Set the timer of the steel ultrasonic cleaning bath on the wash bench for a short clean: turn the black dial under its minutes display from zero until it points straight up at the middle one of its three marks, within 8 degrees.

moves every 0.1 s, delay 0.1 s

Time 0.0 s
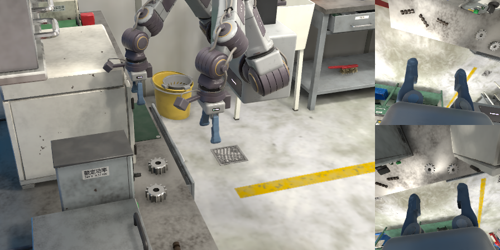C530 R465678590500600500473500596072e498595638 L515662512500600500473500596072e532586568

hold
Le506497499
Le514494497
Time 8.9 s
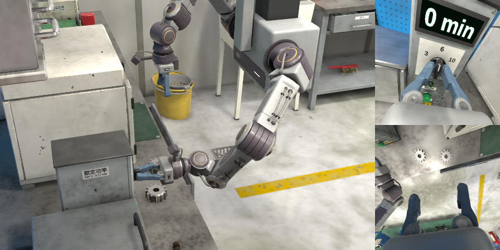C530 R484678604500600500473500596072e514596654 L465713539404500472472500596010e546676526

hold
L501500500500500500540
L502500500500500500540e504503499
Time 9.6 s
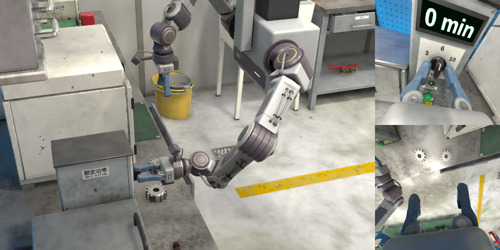C530 R484678604500600500473500596072e514596654 L466713539404500472472500596034e548677525

L526500508500500500534e521511496
L535500510e527514496
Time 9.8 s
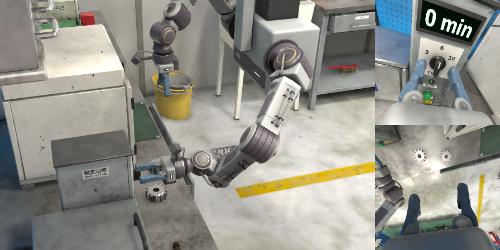C530 R484678604500600500473500596072e514596654 L468713540404500472472500596051e551679525

L538500512e529515498
L534500510e529514499
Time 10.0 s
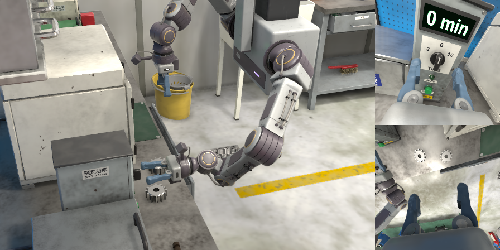C530 R484678604500600500473500596072e514596654 L474713542404501472472500596069e556681524

L523500507e521511500
hold
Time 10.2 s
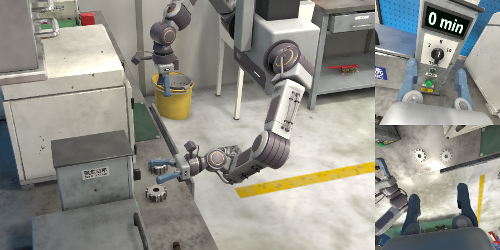C530 R484678604500600500473500596072e514596654 L479713544404501472472500596072e560683524

hold
hold
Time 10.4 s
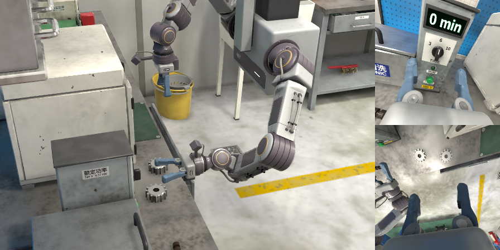C530 R484678604500600500473500596072e514596654 L481713544404500472472500596072e561684524

hold
hold
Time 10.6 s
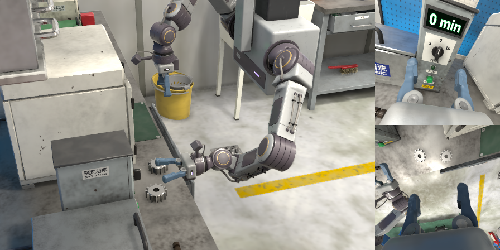C530 R484678604500600500473500596072e514596654 L481713544404500472472500596072e561684524

hold
hold
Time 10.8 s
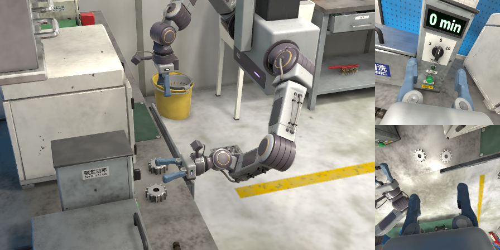C530 R484678604500600500473500596072e514596654 L481713544404500472472500596072e561684524

hold
hold
